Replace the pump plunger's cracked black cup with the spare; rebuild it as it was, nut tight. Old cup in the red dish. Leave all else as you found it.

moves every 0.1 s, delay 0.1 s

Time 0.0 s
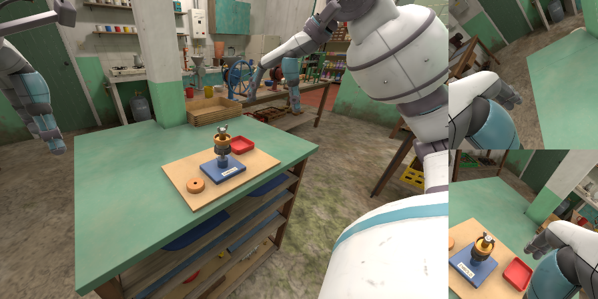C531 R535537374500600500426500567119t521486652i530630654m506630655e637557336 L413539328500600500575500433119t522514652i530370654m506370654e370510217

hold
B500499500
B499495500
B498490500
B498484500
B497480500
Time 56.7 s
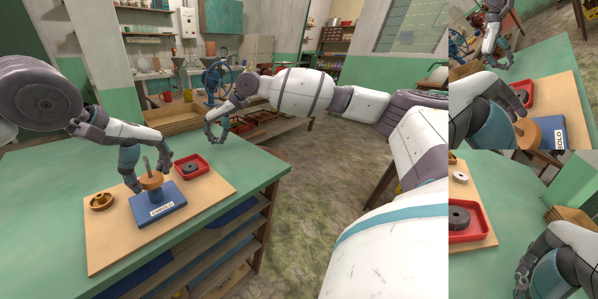C531 R495587410500600500402500521010t521541653i530574654m506570654e619541353 L454571335500600500452500412060t521484653i530403654m506402655e369541228

L500466500
L500453500e503473503
L495449505e505470505
L486455513e506476507
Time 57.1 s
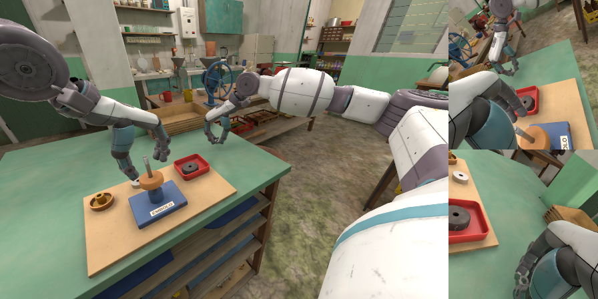C531 R495587410500600500402500521010t521541653i530574654m506570654e618541353 L454556335500600500452500412059t521482653i530403654m506402655e371531229

L475472522e505490508
L466492530e504499508
L463512532
L466526530
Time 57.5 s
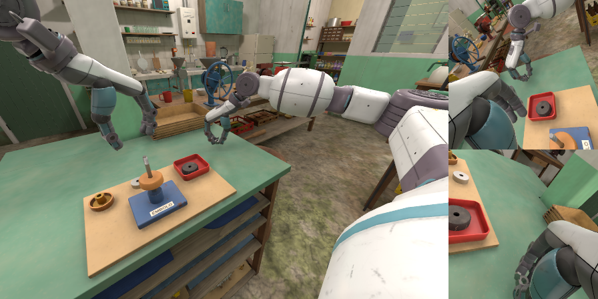C531 R495587410500600500402500521010t521541653i530574654m506570654e618541353 L443547345500600500452500412059t521482653i530403654m506402655e372530233

L475539523
L484547514e498526500
L492551507e496526494
L497550502e496526493
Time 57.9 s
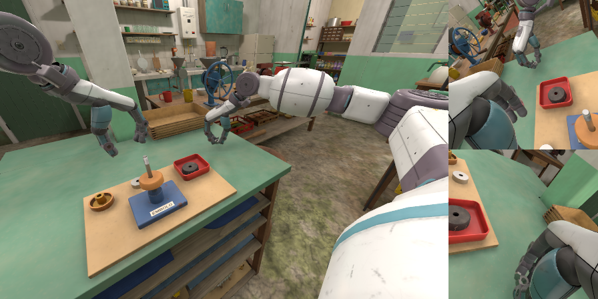C531 R495587410500600500402500521010t521541653i530574654m506570654e619541353 L433563353500600499452499412059t521482653i530403654m506402655e372541234

L500543500e498524496
L500531500e498519495
L500518500e499510497
Le499503498
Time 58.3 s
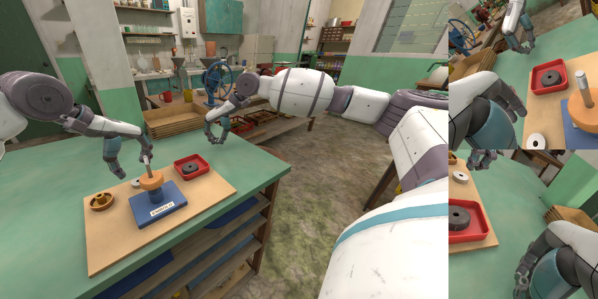C531 R495587410500600500402500521010t521541653i530574654m506570654e619541353 L433579354500600500453500412059t521482653i530403654m506402655e371549232

hold
L500500500
hold
hold
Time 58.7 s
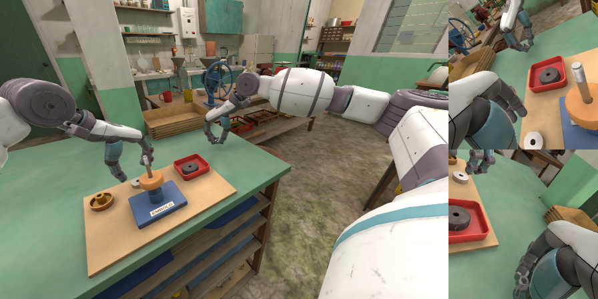C531 R495587410500600500402500521010t521541653i530574654m506570654e618541353 L433580354500600500452500412059t521482653i530403654m506402655e371548232

hold
L499509499t500496500i500503500m500504500
L499518499t500495500i500505500m500505500
L498523499t500495500m500505500
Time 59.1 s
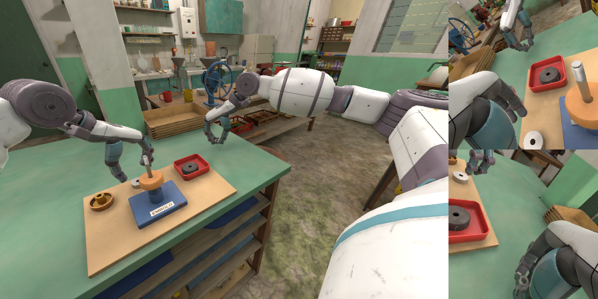C531 R495587410500600500402500521010t521541653i530574654m506570654e618541353 L433583353500600500452500412056t521480653i530404654m506404655e371551232

L499521500t500496500i500505500m500505500
L500517500t500496500i500505500m500505500
L500511500t500496500i500505500m500505500
Lt500496500i500505500m500505500
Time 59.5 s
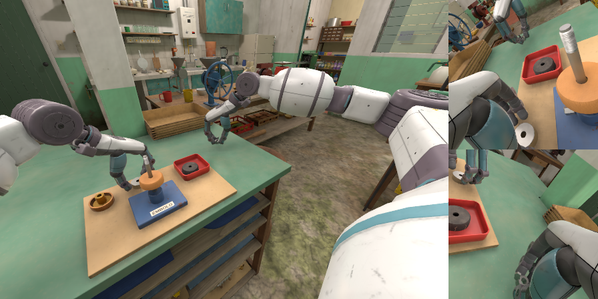C531 R495587410500600500402500521010t521541653i530574654m506570654e619541353 L432591353500600500452500412044t521475653i530410654m506411655e371555231

L500502500t500496500i500504500m500505500
Lt500495500i500504500m500505500
Lt500495500i500504500m500505500
Lt499500500i500505500m500500499
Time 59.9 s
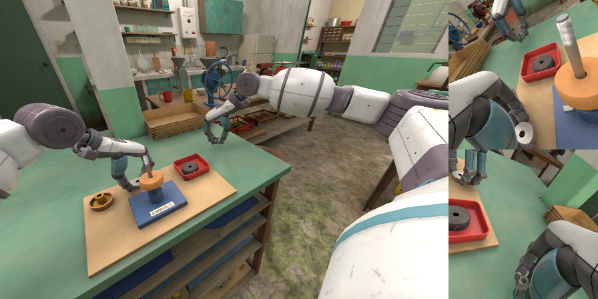C531 R495587410500600500402500521010t521541653i530574654m506570654e618541353 L432591353500600500452500412035t522471654i530415655m506416655e371555231

Lt500496499i500501500m500502499
Lt500490498i500504499m500503499
Lt501486497i500505498m500504499
Lt501489498
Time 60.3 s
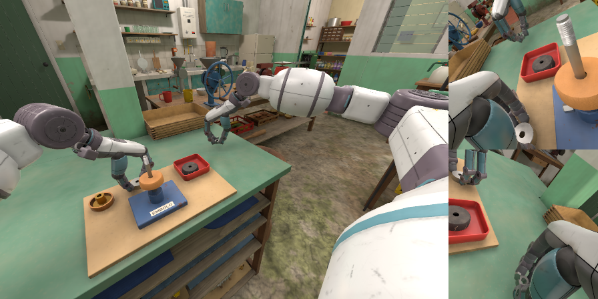C531 R495587410500600500402500521010t521541653i530574654m506570654e618541353 L432591353500600500452500412034t522470653i530417655m506416655e371555231

L500499500t501489498i500506499m500505499
L500492500e499493499
L500482500t500490498e499487500
L500469500e500481503
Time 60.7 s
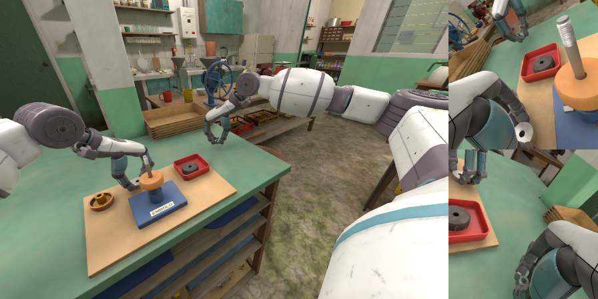C531 R495587410500600500402500521010t521541653i530574654m506570654e619541353 L432590353500600500452500412032t522470653i530417655m505416655e371553231

L500459500e501479505
L500452500e502475506
L500449500t500489498i499506498m501506498e502472504
L503448498t500487497i499507498e503471505
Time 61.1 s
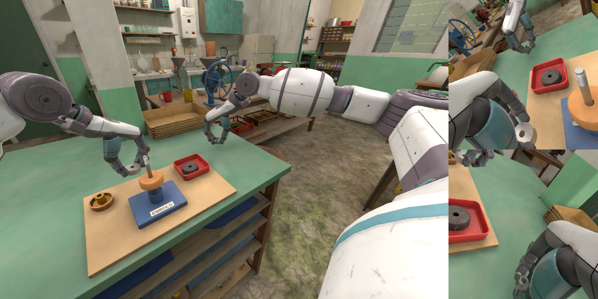C531 R495587410500600500402500521010t521541653i530574654m506570654e618541353 L432572353500600500452500412032t522470653i530417655m505416655e372543233

L507449494t500486497i499508498m501507498e503472504
L515454487e502475501
L523460480e500477496
L531472473e499481494
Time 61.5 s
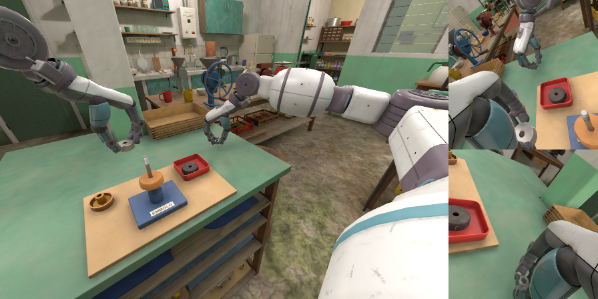C531 R495587410500600500402500521010t521541653i530574654m506570654e618541353 L437552349500600500453500412032t522470653i530417654m506417655e372532233

L535484469e498485492
L533494471e497493492
L527502475e497497493
L518510484
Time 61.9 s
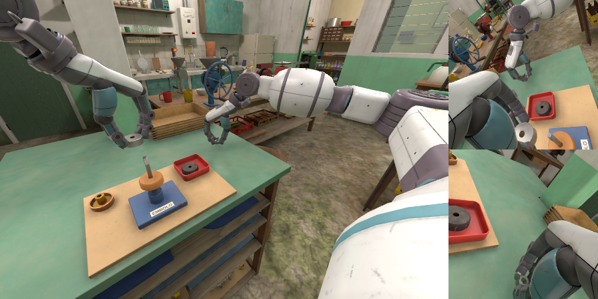C531 R494587410500600500402500521010t521541653i530574654m506570654e618541354 L450546338499600500453500412032t522470653i530417654m506417655e371528230

L509514492
L503510498
hold
hold
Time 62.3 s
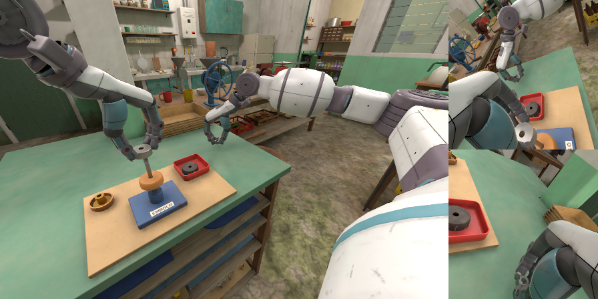C531 R495587410500600500402500521010t521541653i530574654m506570654e619541353 L454550334500600500453500412032t522470653i530417654m506417655e371529229

hold
L501500501
L502502502
L501505501
L500509500
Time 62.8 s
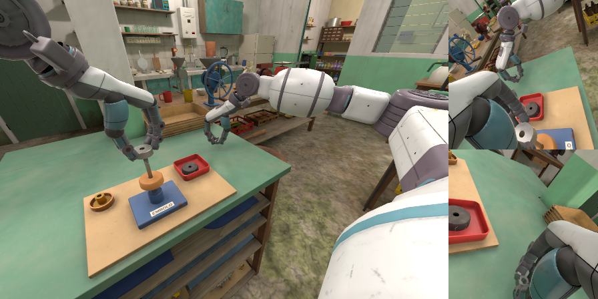C531 R495587410500600500402500521010t521541653i530574654m506570654e618541353 L454551335500600500452500412032t522470653i530417654m506417655e371530230

L500516500
L500522500
L500527500e497515497
L500528500e497514496
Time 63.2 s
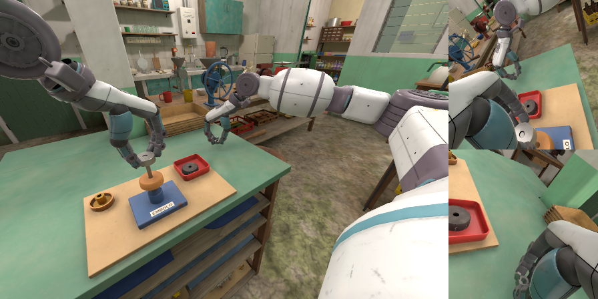C531 R495587410500600500402500521010t521541653i530574654m506570654e618541353 L454558335500600500452500412032t522470653i530417654m506417655e370535229

L500523500e498511497
L500516499e498509497
L500508500e499505499
L500502500
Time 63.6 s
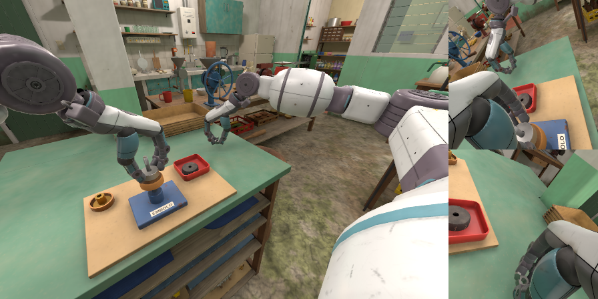C531 R495587410500600500402500521010t521541653i530574654m506570654e618541353 L454567334500600500452500412032t522469653i530417654m506417655e369539228

Rt504515496m500498500
hold
L500500500t500489498i500506498m500505498
Lt500496499i500502499m500502499
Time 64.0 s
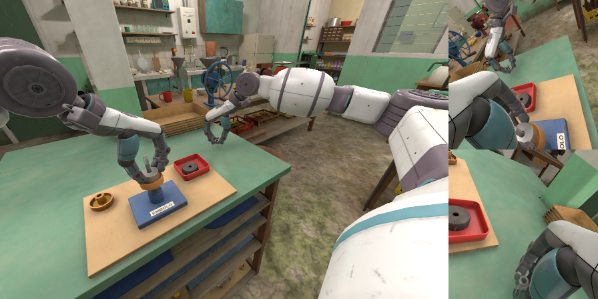C531 R495587410500600500402500521010t522542653i530574654m506570655e618541353 L454567334500600500452500412032t522470653i530417654m506417655e369539228

Lt500501500i500499500m500499500
hold
Lt500501500i500499500m500499500
Li500499500m500499500
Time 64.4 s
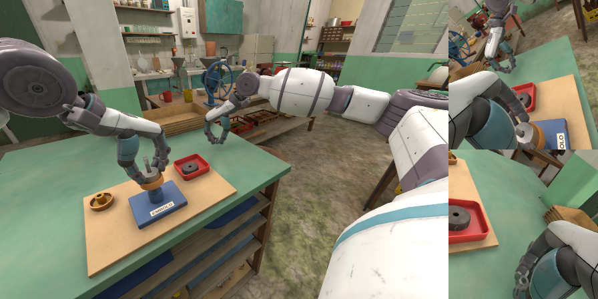C531 R495587410500600500402500521010t522542653i530574654m506570655e618541353 L454567334500600500452500412035t522472653i530416654m505415655e369539228

Lt500503500i500497500m500497500
Lt500507500i500493500m500492500
Lt500509500i500490500m500490500
Lt500510500i500488500m500489500
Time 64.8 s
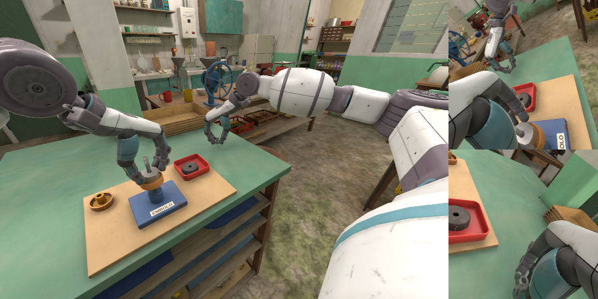C531 R495587410500600500402500521010t522542653i530574654m506570655e618541353 L454567334500600500452500412045t522476653i530411654m505410655e369539228

Lt500510500i500489500m500490499
Rt502514496m500497498 Lt500511500i500489500m500490499
Li500492500m500492500
Lt500504500
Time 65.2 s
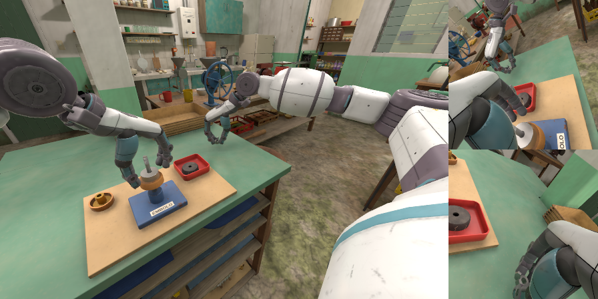C531 R495587410500600500402500521010t522542653i530574654m506570655e618541353 L454567334500600500452500412071t522488653i530397655m505397654e369539228

hold
hold
L500499500
L500491500
L500481500
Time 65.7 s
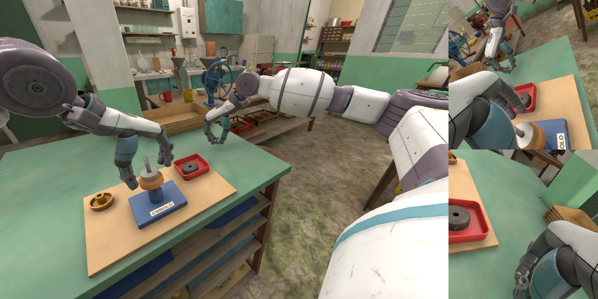C531 R495587410500600500402500521010t521542653i530574654m506570655e619541353 L454565334500600500452500412077t521491653i530394654m505393655e370538228

L500469500
L498461500e503477502
L488460500e501478497
L475465499e498484491
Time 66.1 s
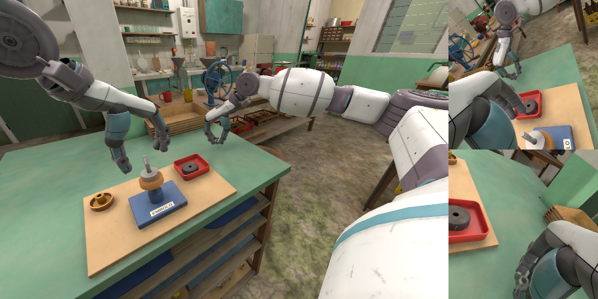C531 R494587410500600500402500521010t521542653i530574654m506570655e618541353 L452551335500600500452500412077t522491653i530394654m505393655e370530228

L460480498e493496483
L450493499e490505478
L446504499
L448510499
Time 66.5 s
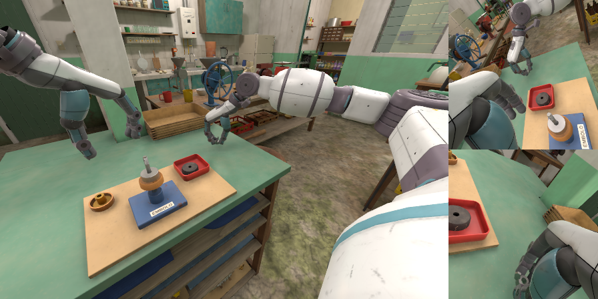C531 R495587410500600500402500521010t521542653i530574654m506570655e619541353 L433546334500600500452500412077t522491653i530394654m505393655e367531221

L454520498
L461531499
L473542499e494524485
L485549500e495525486
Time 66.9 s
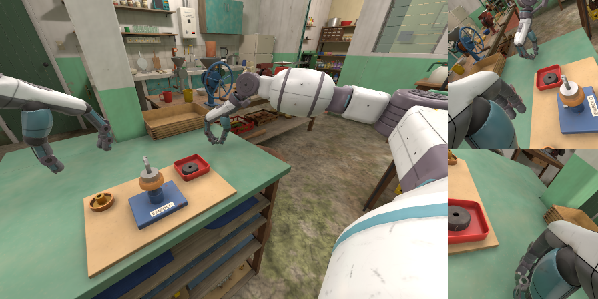C531 R495587410500600500402500521010t521542653i530574654m506570655e619541353 L417558334500600500452500412077t522491653i530394654m505393655e364540213

L493550500e497525490
L499547500e499524494
L501536500e499519494
L500525499e500513497
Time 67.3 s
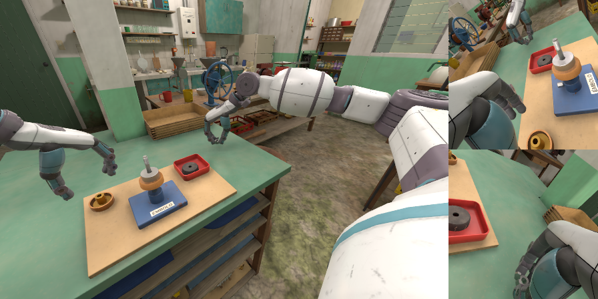C531 R495587410500600500402500521010t521542653i530574654m506570655e619541353 L415577334500600500452499412077t522491653i530394654m505393655e363550210

L500511500e500507498
Le500502499
hold
L500500500
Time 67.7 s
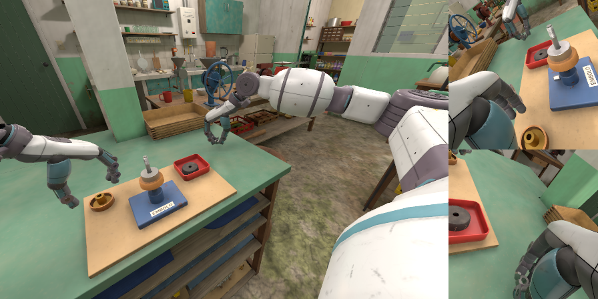C531 R495587410500600500402500521010t521542653i530574654m506570655e618541353 L415580334500600500453500412077t522491653i530394654m505393655e363552210

hold
hold
L500509500t500498500i500502500m500502500
L500518501t500494500i500505500m500505500
L500524501i500505500
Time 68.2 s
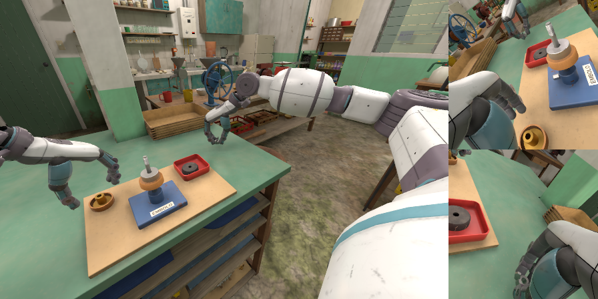C531 R494587410500600500402500521010t521542653i530574654m506570655e618541353 L415584334500600500453500412073t522489653i530396654m505395655e363554209

L500523501i500505500m500505500
L500517500t500496500i500505500m500506500
L500510500i500505500
Lt500496500i500505500m500506500e500500500
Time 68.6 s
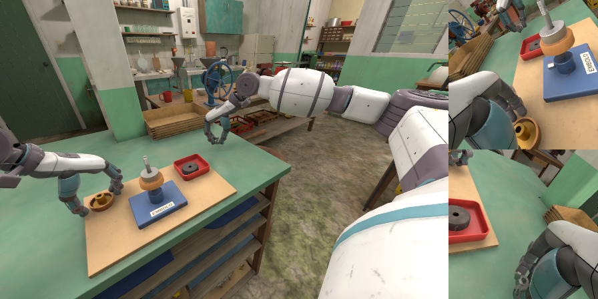C531 R495587410500600500402500521010t521542653i530574654m506570655e618541353 L415591334500600500453500412061t522484653i530402654m505402655e363558209

L501502500t500496500i500505500m500506500
L500500500t500496500i500505500m500506500
Lt500496500i500505500m500506500
Lt500501500i500501500m500500499
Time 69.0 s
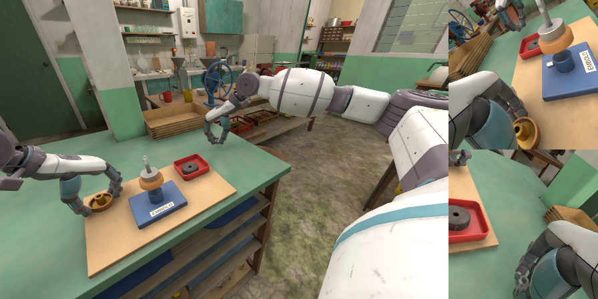C531 R495587410500600500402500521010t521542653i530574654m506570655e618541353 L415592334500600500452500412052t522481654i530408655m505408655e363558209

Lt500495499i500502500m501502499
Lt500490499i500504500m501503499
Lt500486498i500507499m500505499
hold
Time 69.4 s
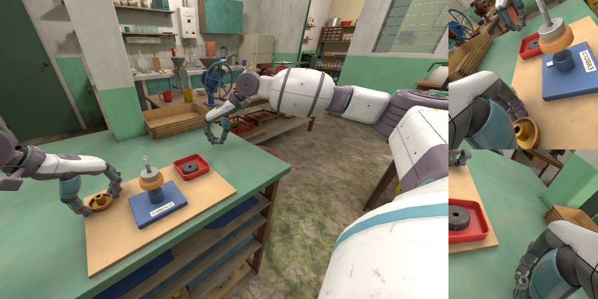C531 R495587410500600500402500521010t521542653i530574654m506570655e618541353 L415592334500600500453500412050t522479653i530409655m506408655e363558209

L501498500t501486498i499509498m500507499
L500490500
L500479500
L500464500e499480504
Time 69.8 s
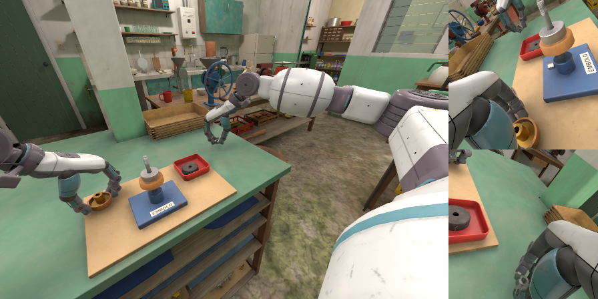C531 R495587410500600500402500521010t521542653i530574654m506570655e619541353 L415588334500600500453500412048t522478653i530410654m506410655e363556209

L500452500e499473505
L501443500e500470506
L502442500e502470510
L508443501e503469511
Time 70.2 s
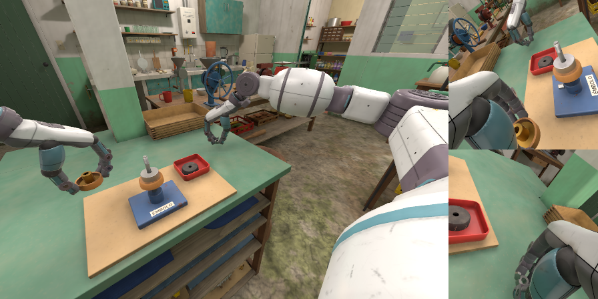C531 R494587410500600500402500521010t521542653i530574654m506570655e618541353 L415566334500600500453500412047t522478653i529410654m506410655e363544212

L518447501e505470514
L533456500e507472517
L544468500e508476518
L553482500e509481520
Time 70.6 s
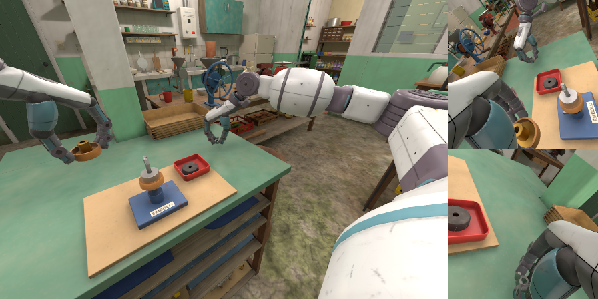C531 R495587410500600500402500521010t521542653i530574654m506570655e618541353 L428548334500600500452500412047t522478653i529410654m506410655e366533219

L556492501e510486522
L553500501e510491522
L545503501e509493519
L530509500
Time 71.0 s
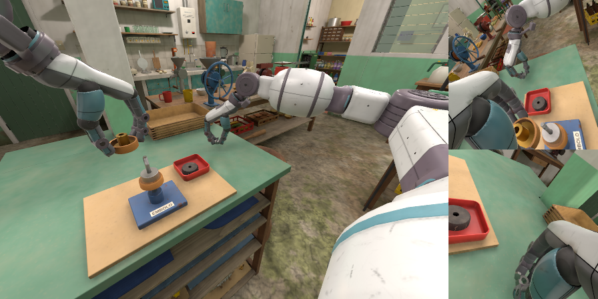C531 R495587410500600500402500521010t521542653i530574654m506570655e618541353 L450546334499600500453499412047t522478653i529410654m506410655e370528227

L516513499
L505510499
hold
hold
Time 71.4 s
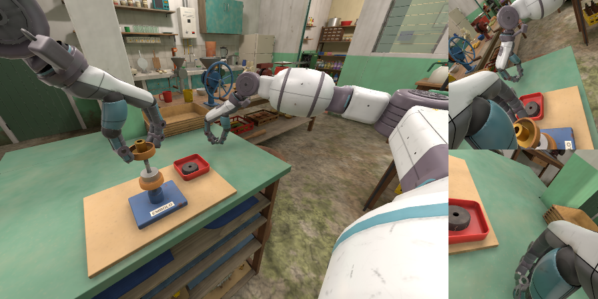C531 R495587410500600500402500521010t521542653i530574654m506570655e619541353 L454550334500600500453500412047t522478653i529410654m506410655e371529229

hold
L501500502
L500502503
L500506503
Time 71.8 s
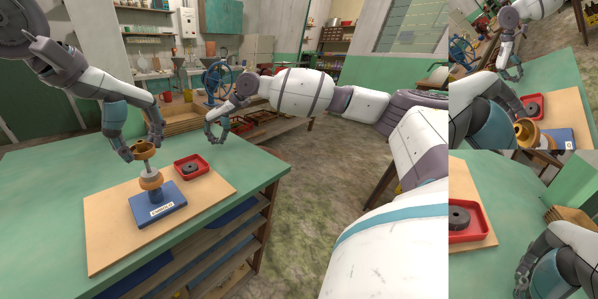C531 R495587410500600500402500521010t521542653i530574654m506570655e618541353 L454550335500600500452500412047t522478653i529410654m506410655e371529229

L500510501
L500519500
L500526499
L500526500
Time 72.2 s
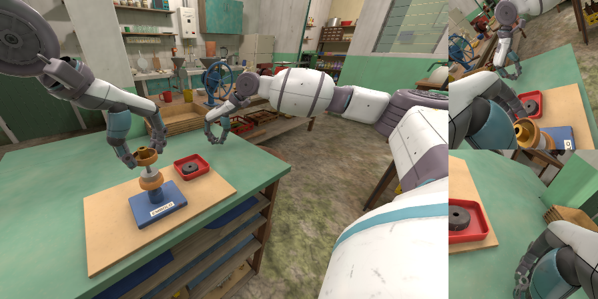C531 R495587410500600500402500521010t521542653i530574654m506570655e618541353 L454558335500600500452500412047t522478653i529410654m506410655e370534229

L500519500e498509497
L500510500e499503498
hold
hold
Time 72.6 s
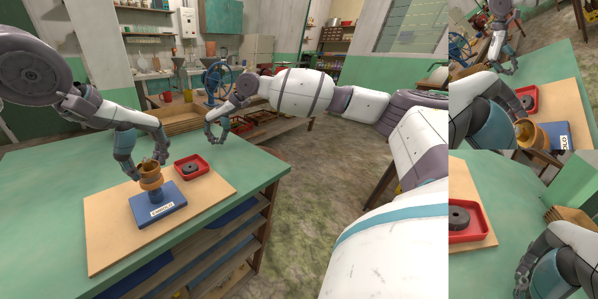C531 R494587410500600500402500521010t521542653i530574654m506570655e618541353 L454563335500600500452500412047t522478653i529410654m506410655e370537229

hold
L500500500t500490499i500505499m500504499
Lt500497500i500502500m500501500
Lt500501500i500499500m500499500
